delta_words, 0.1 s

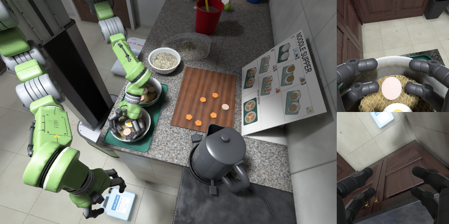R -178 574 47, 12 99 -12, 68 0 73, 59, tips 18 -38 147, 18 37 147, -18 37 147, -18 -37 147. L -174 635 270, -29 73 -61, -90 0 43, 42, tips 18 29 131, 18 -29 131, -18 -27 129, -18 27 130. Base. Camera 1488, 1 86 52, 100 -1 0

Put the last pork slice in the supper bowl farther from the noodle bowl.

R tipaway 0 open 1t500500500i500500500m500500500r500500500 L right 3 up 9 away 1 open 2t500501500i500499500m500497501r500504501 B500500500
